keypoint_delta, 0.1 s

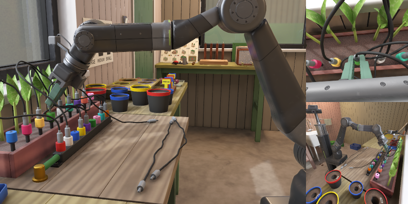R -285 182 833, -58 81 11, 19 0 98, 11. Base. Camera 314, 0 22 98, 100 0 0

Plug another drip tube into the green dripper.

R500507500501499511497499489 B500500500
